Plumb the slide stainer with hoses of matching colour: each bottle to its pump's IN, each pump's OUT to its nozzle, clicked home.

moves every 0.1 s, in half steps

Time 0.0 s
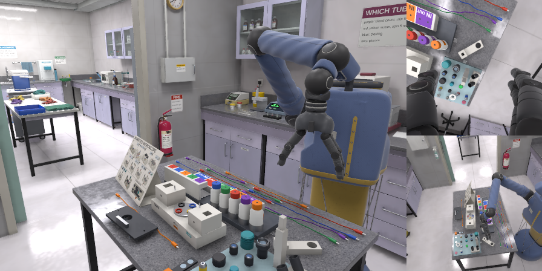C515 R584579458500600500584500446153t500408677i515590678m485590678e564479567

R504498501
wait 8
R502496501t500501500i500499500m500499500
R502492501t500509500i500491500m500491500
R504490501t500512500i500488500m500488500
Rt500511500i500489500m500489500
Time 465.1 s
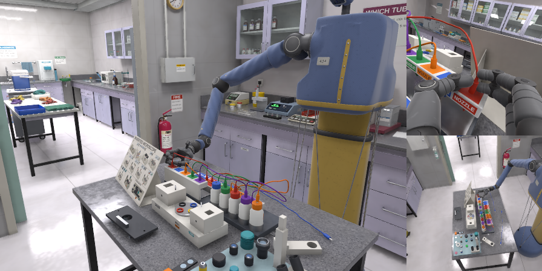C515 R457634608456504410413474541006t500486658i515515659m485514661e533542740

Rt500494501i500503502m500504499
R504496502t500495501m500503499
R504494505t500498500i500502500m500501499
R507492508t500500499i500501500
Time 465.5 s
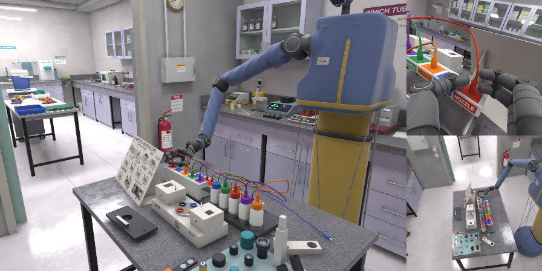C515 R458634608456505410413474541016t500480659i515518660m485518660e533541741

R511490514t500501500
R512486520t500497500i500504500m500504500
R516482526t500494500i500506500m500507500
R522478531498498499500t500494500
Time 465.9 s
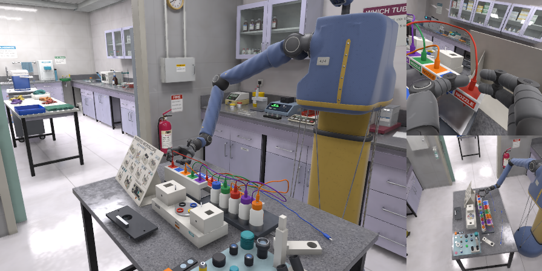C515 R460632612456505410413474541020t500478658i515521660m485520660e534538744

R539474547497492496500
R558474559497484496500
R574484558498478495500e501460525
R588498547496474494500e501474516
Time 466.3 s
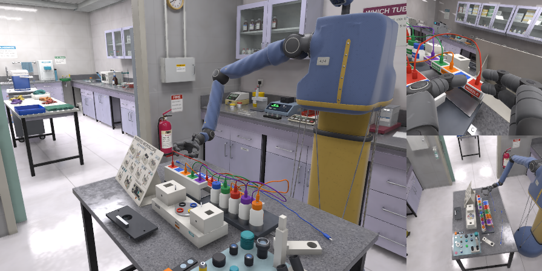C515 R471628624466505406408477532028t500474658i515524660m485524660e534527750

R595510533496470495500
R600522520498470495500
R602528507498470495500
R602532498498470495500
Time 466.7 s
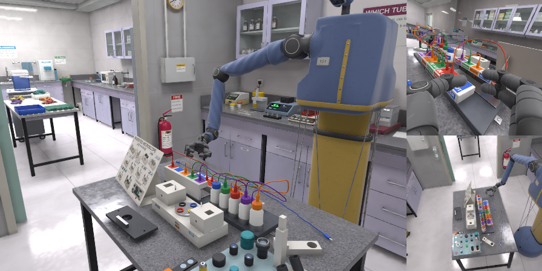C515 R492632629486505401403482513028t500474658i515524660m485525660e535526752

R602536489498470495500
R600536484500472496500
R595534477511472497500
R591530472521472497500
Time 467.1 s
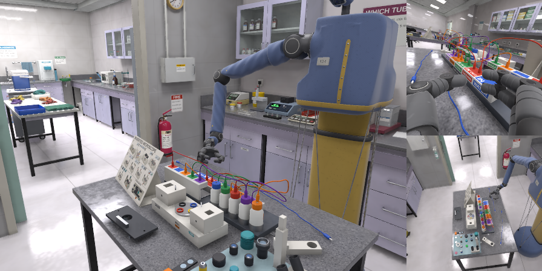C515 R514640626506508400401485493028t500474658i515524660m485525660e535529751

R587528470531474500500
R581524469538476504500
R576520469542476506500
R574516470544478507500
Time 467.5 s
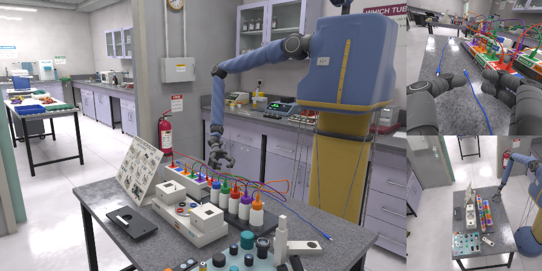C515 R531647619521532408404488474028t500474658i515524660m485525660e531519751

R567514469545480509500
R566512468546480510500e478472482
R561508468546480512500
R559506467546482515500
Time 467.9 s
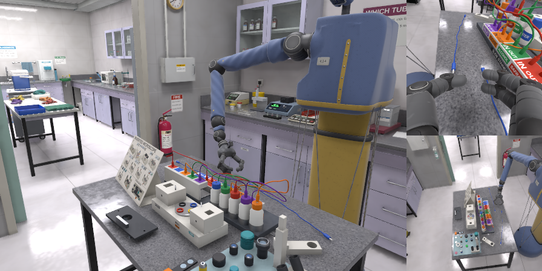C515 R545651613528560425409492459028t500474658i515524660m485525660e527514748

R557504468545484516500
R551502470545484518500
R549500469544486520500
R545498469544488520500
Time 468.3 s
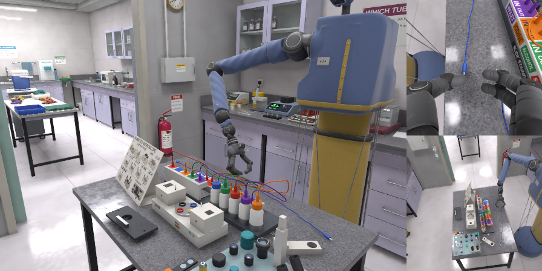C515 R556653608526583451415496448028t500474658i515524660m485525660e523520739

R541498472543490522500
R537498472543494522500
R533500474542500524500
R530500477542504524500
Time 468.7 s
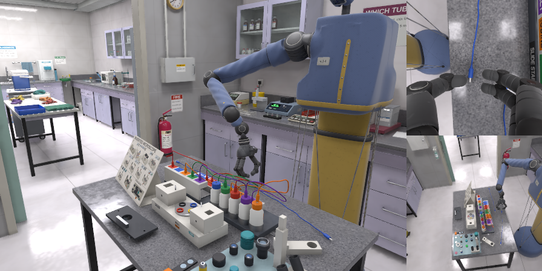C515 R563654603513597478417499445028t500474658i515524660m485525660e517534718

R523504480537506521500e475562350
R516506481531508518500e477540356
R508510488520508513500e483518397
R504510493510506507500e490502445
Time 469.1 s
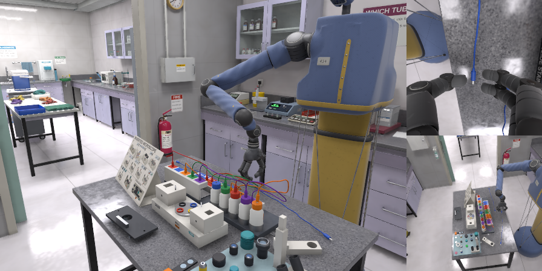C515 R566656601501600498414500449028t500474658i515524660m485525660e513543692

R503506499505504503500e495498479
R504500500502502501500e499498493
hold
hold
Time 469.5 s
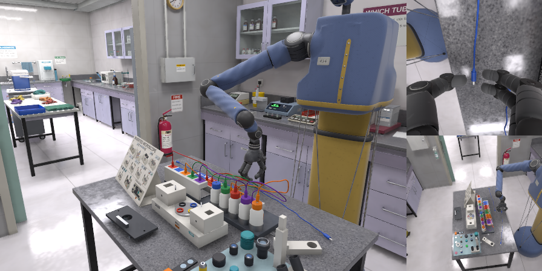C515 R567657601500600500413500451028t500474658i515524660m485525660e512543689

hold
hold
hold
R500498500
hold
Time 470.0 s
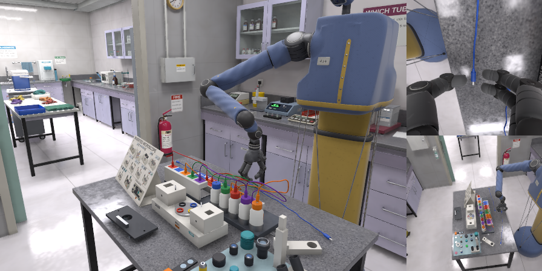C515 R566657600500600500413500451028t500474658i515524660m485525660e512543688

hold
hold
R505506498500498500500t500502500i500499500
R509516496500496500500t500505499i500497499m500497499
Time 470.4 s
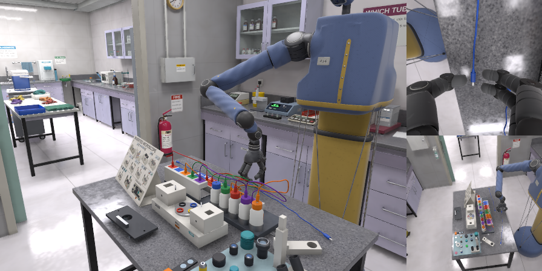C515 R566658600500600500413500450027t500475658i515524660m485525660e512544688

R509524496500496500500t500503500i500497500m500497500
R506528496500496500500t500504499i500497499m500497499
R505530498t500507497i500494497m500494498
R504530500t500500499i500498500m500499500
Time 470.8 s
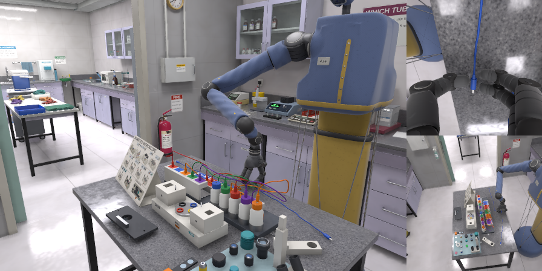C515 R567665600500600500415500448016t500482656i515519658m485520659e514547687

R503524499t500503499i500496499m500496499
R502516501t500495503i500503502m500502502
R503506499t500497502
hold
Rt500497502
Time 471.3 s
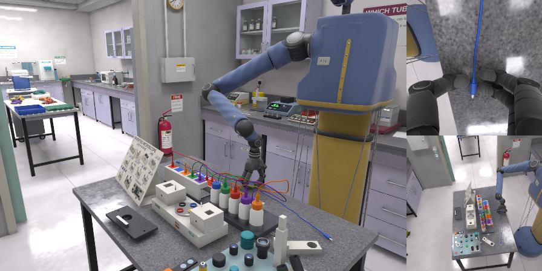C515 R567668599500600500415500448018t500479657i515519659m485519659e515549688

Ri500503502m500503502
Rt500497502
Ri500504502
R504502502t500503501i500498501m500498501
Rt500504501i500496501m500496501
hold
Rt500504500i500495500m500495500
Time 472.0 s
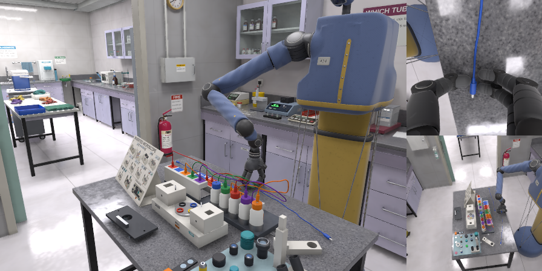C515 R567668599500600500415500448012t500482658i515517660m485517660e515549688

Rt500503500i500495500m500495500
Rt500503500i500495500m500495500
Rt500498500i500496500m500500501
Ri500496500
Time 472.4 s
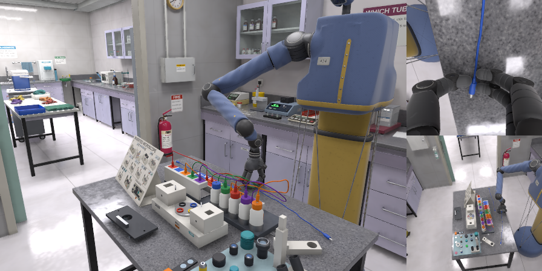C515 R567668599500600500415500448008t500483658i515512660m485514660e515549688

Ri500496500
Rt500499501i500496501
Ri500496501m500502501
Ri500496501
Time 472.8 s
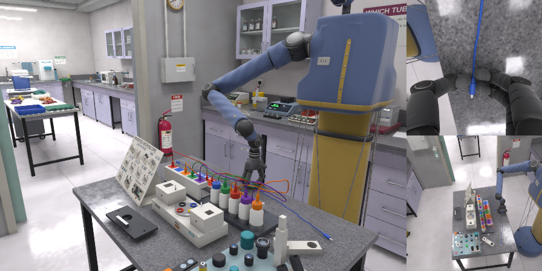C515 R567668599500600500414500448007t500482658i515509660m485514660e515549688

Ri500495501
Ri500495500
Rt500501500i500498500
Rt500504499i500499499m500498499
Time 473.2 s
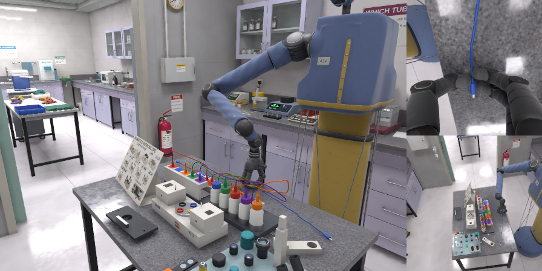C515 R567668599500600500414500448006t500482658i515506660m485515660e515549688

Rt500506498i500497498m500496499
Rt500508496i500495497m500494497
Rt500507497m500494498
R504498500
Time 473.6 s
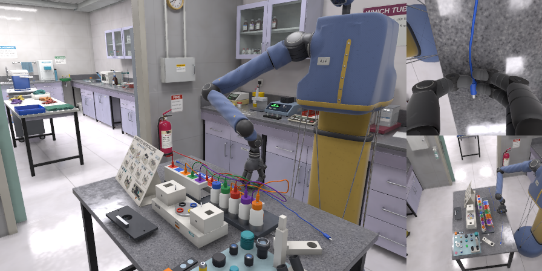C515 R567668599500600500414500448003t500485657i515505659m485514659e515549688

R504492500
R504486500m500494498
R502480501t500504499i500497499m500495499
R502476501t500502500i500498500m500497499
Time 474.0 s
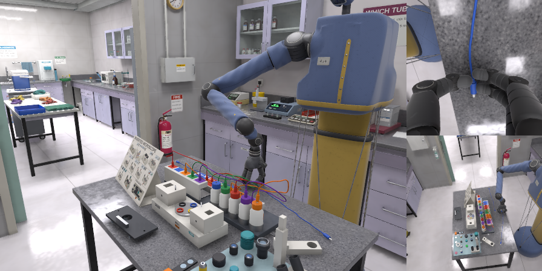C515 R567665600500600500414500448003t500485658i515505659m485514660e514548688

R502474501m500496499
R503478499t500503499
R503484499
hold
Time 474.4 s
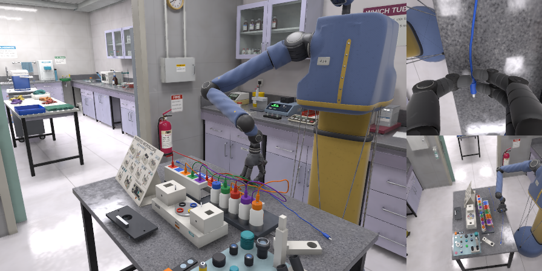C515 R567662600500600500415500448003t500484659i515506660m485514661e513546688

hold
hold
R502488501498488499500
R501478503496474498500e492476521
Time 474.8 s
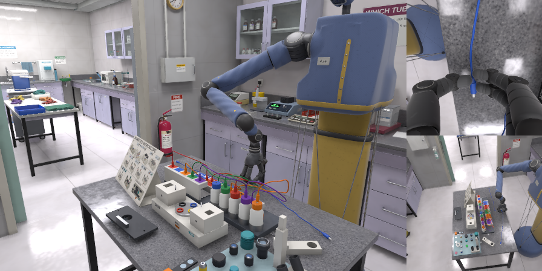C515 R567660600500600499418500443003t500484659i515506660m485514661e513546689

R497472510489468490500e492458559
R493472514480466481500t500505498i500496498m500495498
R486472524475468474500
R480476530471474469500t500506497i500495497m500494497
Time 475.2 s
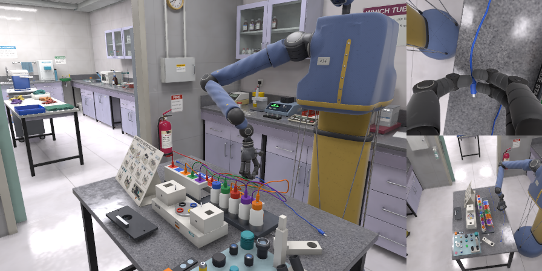C515 R565655603516598487434501425003t500485659i515505660m485514661e513536705

R472480533468480466500t500507497i500495497m500493497
R468484537470484462500t500507496i500494497m500493496
R466486541471490460500t500508496m500492496
R462488544471494460500
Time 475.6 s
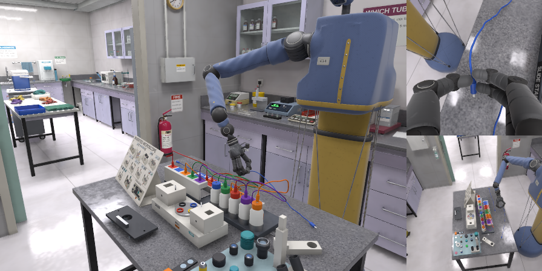C515 R559652611543585471443501418002t500485658i515505660m485514661e517523727

R460490547471496460500
R457490550472498459500
R454490551472502459500
R454492551473508461500
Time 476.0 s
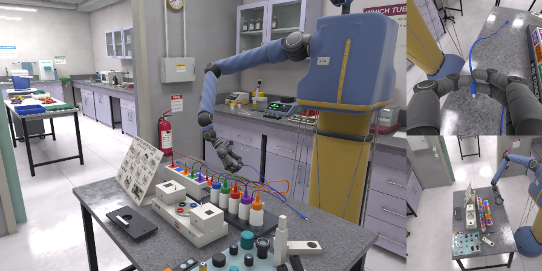C515 R550649621565562456443501418001t500486658i515505660m485514661e520518735

R453492548473514461500
R452490545473518464500
R450490544473522466500e512518511
R452490541473524468500
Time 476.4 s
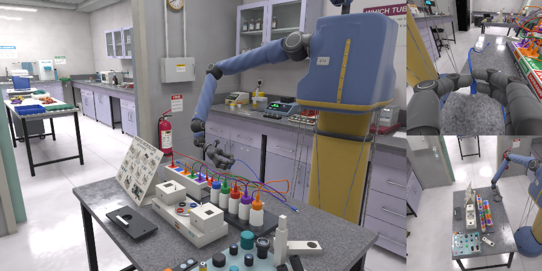C515 R539647630570533437433501426001t500486658i515504660m485514661e523520739

R460490531477520475500
R468490524480518481500
R471490517483516485500
R472490515485516486500
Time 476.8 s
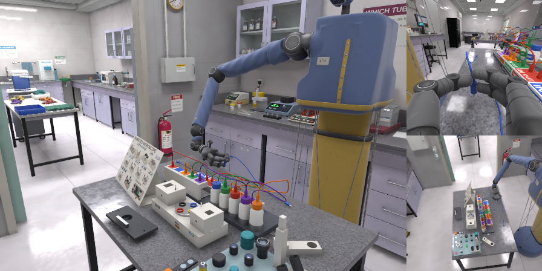C515 R531644634566514426425501434001t500486658i515504660m485514661e527525743

R471490512488518489500
R472488511490518493500
R470486510492518494500
R467484503494520495500
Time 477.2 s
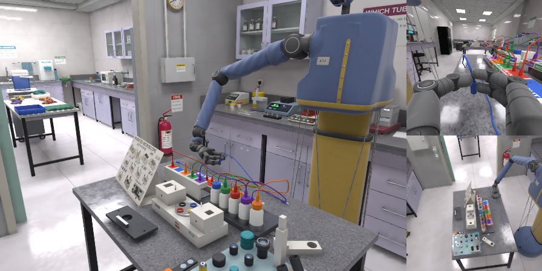C515 R523642636557506418418502443001t500486658i515504660m485514661e533530748

R463482497497524496500e535522529
R461480493498526499500
R456478484500528500500
R449474467500534500500
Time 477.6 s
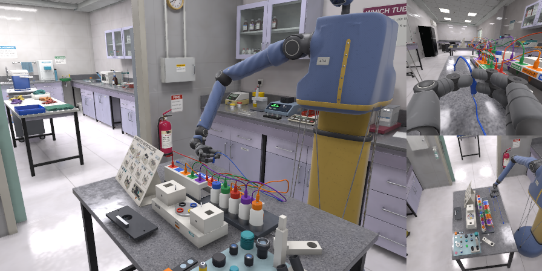C515 R513638633540505409408502460001t500486658i515504660m485514661e540532755

R442468450500540500500
R444472433499544497500
R451476421499546497500e531542509
R461486413500546500500
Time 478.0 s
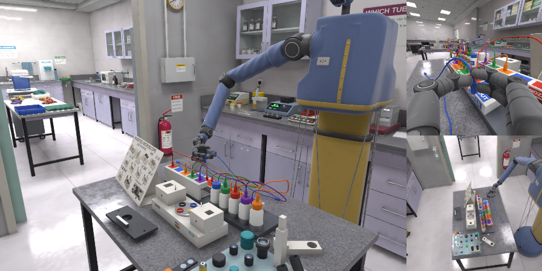C515 R501633618511505401401503489001t500486658i515504660m485514661e546537759

R469494408500544500500
R478506415500540500500
R487516428500534500500
R494522450500528500500
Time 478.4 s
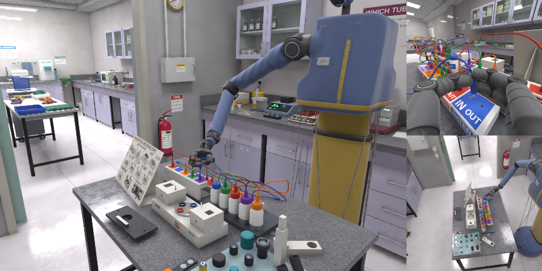C515 R495635602484504401401503516001t500486658i515504660m485514661e553550756

R499524466500522500500
R504520479500518500500
R504514488500512500500t500506497m500493497
R505506496500506500500t500504498i500497498m500495498
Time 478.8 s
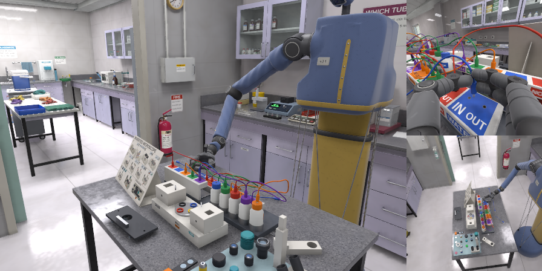C515 R494639598474504404404503526001t500486658i515504660m485514661e558559754

Ri500498499
hold
Rt500504498
hold
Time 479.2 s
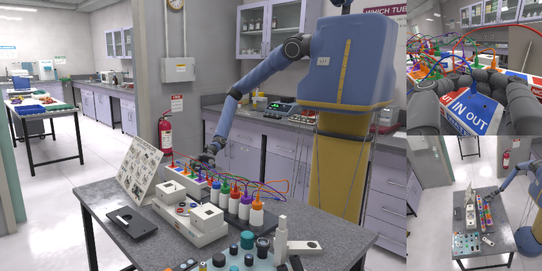C515 R494639598473504404404503527002t500485659i515505660m485514661e559560754

hold
hold
hold
hold
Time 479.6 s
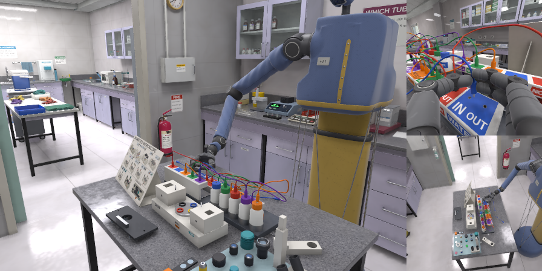C515 R495639598473504404404503527002t500485659i515505660m485514661e559560754

hold
R509500496
R513504491503502499500e499504493
R513506488e499506493
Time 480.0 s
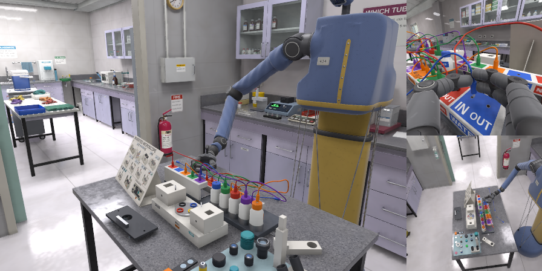C515 R496640597473505404404503527002t500485659i515505660m485514661e559560754

R507506490e502512492
R505506494e504512493
R502502496e501508494
R502502496
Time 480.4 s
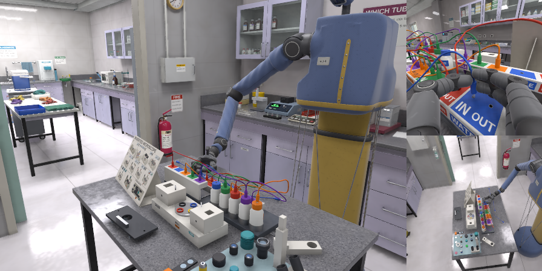C515 R496642596473505404404503528002t500485659i515505660m485514661e559562752

R503502495
R503500495
R502500496
R502500496
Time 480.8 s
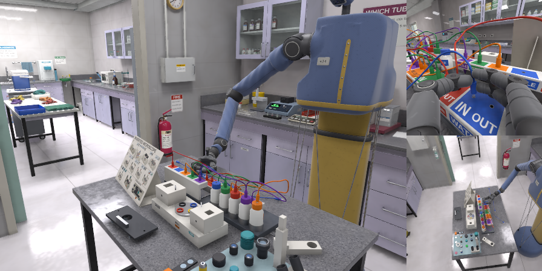C515 R496643595473505404404503528002t500485659i515505661m485514661e559563752

R504502497
R503502499i500496498m500494497
Rt500505497i500496497
Rt500506497i500495497m500493497
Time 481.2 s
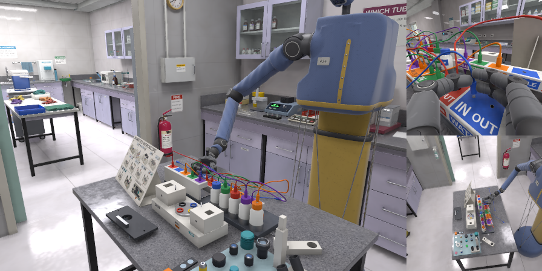C515 R496643595473506404404503528002t500485659i515505660m485514661e559563751

Rt500507497
Rt500507496i500494496m500492496
Rt500508496
hold
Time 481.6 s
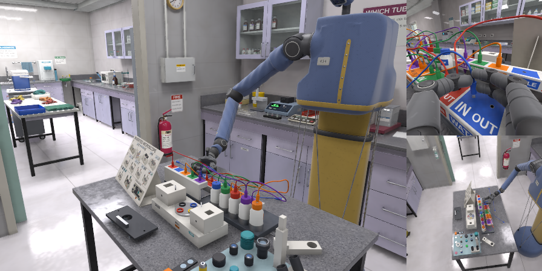C515 R496643594473506404404503528001t500486658i515504660m485514661e559563751

hold
hold
hold
R500502504t500509496i500493496m500491496
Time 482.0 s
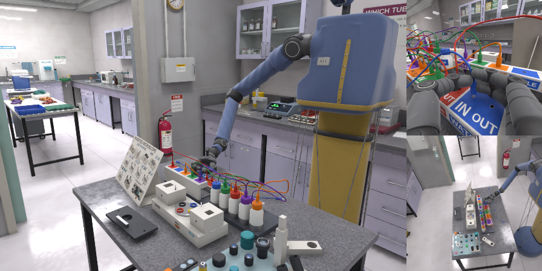C515 R496643595473506404404503528001t500486658i515504660m485514661e559563751

R500506509t500512493i500490494m500488494
R500508509t500513492m500487493
R501510507
R500508504i500490494
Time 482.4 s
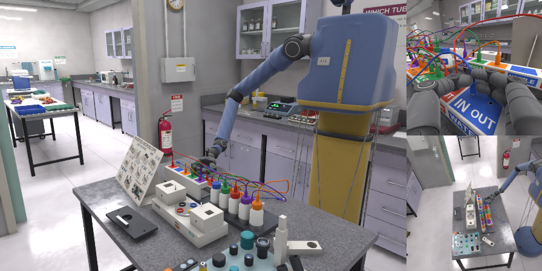C515 R496644596473505404404504528000t500486658i515503660m485513661e560563751

hold
hold
hold
hold
